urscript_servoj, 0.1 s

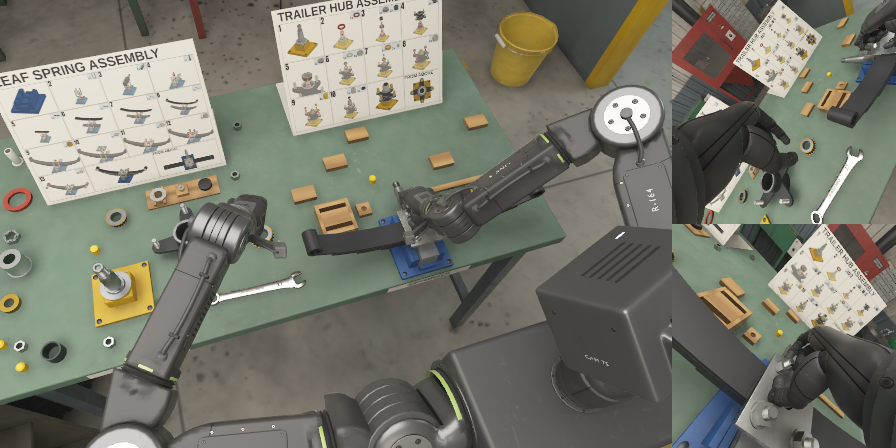R joints 111 13 -128 118 47 -64 119, 475 -9 93, 7 0 -100, 100 6 7, 12, tips 14 22 91, 14 57 92, 5 36 62, -8 34 56, -18 33 50. L joints 132 85 -123 123 89 -60 15, 453 307 233, 1 0 -100, -91 42 -1, 6, tips 12 -26 104, 13 -52 105, 5 -36 63, -8 -34 56, -18 -33 50. Torso joints 712. Base. Camera 38 318 988, 45 -17 -88, -30 -95 3
servoj([1.9307, 0.2350, -2.2424, 2.0639, 0.8219, -1.1194, 2.0831]) # right
rq_move(216) # right
set_thumb([0.014, 0.022, 0.091]) # right
set_index([0.014, 0.057, 0.092]) # right
set_middle([0.005, 0.036, 0.062]) # right
set_ring([-0.008, 0.034, 0.056]) # right
set_little([-0.018, 0.033, 0.050]) # right
servoj([2.3083, 1.4786, -2.1397, 2.1499, 1.5504, -1.0411, 0.2632]) # left
rq_move(237) # left
set_thumb([0.012, -0.026, 0.104]) # left
set_index([0.013, -0.052, 0.105]) # left
set_middle([0.005, -0.036, 0.063]) # left
set_ring([-0.008, -0.034, 0.056]) # left
set_little([-0.018, -0.033, 0.050]) # left
set_torso([0.712])
set_base([0.000, 0.000, 0.0000])

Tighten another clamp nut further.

servoj([1.9297, 0.2954, -2.2534, 2.0725, 0.7444, -0.9895, 1.9347]) # right
rq_move(218) # right
set_thumb([0.014, 0.020, 0.090]) # right
set_index([0.015, 0.054, 0.091]) # right
set_middle([0.005, 0.036, 0.063]) # right
set_little([-0.018, 0.033, 0.049]) # right
servoj([2.3071, 1.4790, -2.1407, 2.1466, 1.5517, -1.0399, 0.2592]) # left
set_thumb([0.012, -0.026, 0.105]) # left
set_index([0.012, -0.052, 0.105]) # left
set_middle([0.005, -0.036, 0.062]) # left
set_ring([-0.008, -0.034, 0.055]) # left
set_little([-0.017, -0.033, 0.050]) # left
set_base([0.000, 0.000, -0.0003])
